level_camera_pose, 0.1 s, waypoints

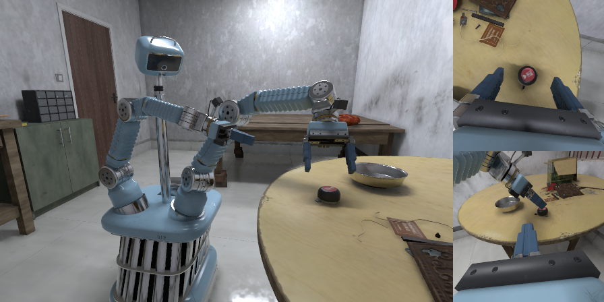R 71 136 706, 87 25 -43, -43 -5 -90, 0. L 259 181 569, -12 77 -63, -98 0 18, 94. Camera 262, 0 23 97, 100 1 0
R518534426587525457457495410000 L565545392488577437402500518094

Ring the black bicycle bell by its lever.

L564547391488577437402500518070
